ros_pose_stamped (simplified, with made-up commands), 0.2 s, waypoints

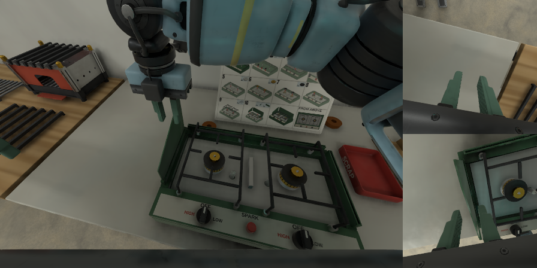R 460 77 1068, -1 -2 -100, -22 -98 2, 28. L 369 410 1057, 1 -1 -100, 21 98 0, 26. Base. Head 0 49. Camera 187 0 1320, 65 0 -76, 0 -100 0
right_pose: {position: {x: 0.4598, y: 0.0768, z: 1.0681}, orientation: {x: 0.994, y: -0.108, z: -0.002, w: 0.008}}
right_gripper: {position: 0.0280}
left_pose: {position: {x: 0.3689, y: 0.4098, z: 1.0574}, orientation: {x: 0.107, y: 0.994, z: -0.003, w: 0.004}}
left_gripper: {position: 0.0264}
base: {forward: 0.0000, left: 0.0000, turn_left: 0.000}
head: {pan: 0.001, tilt: 0.857}

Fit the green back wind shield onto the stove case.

right_pose: {position: {x: 0.4650, y: 0.0501, z: 1.1018}, orientation: {x: 0.994, y: -0.107, z: -0.004, w: 0.009}}
left_pose: {position: {x: 0.3691, y: 0.4097, z: 1.0571}, orientation: {x: 0.107, y: 0.994, z: -0.003, w: 0.004}}
head: {pan: 0.003, tilt: 0.856}
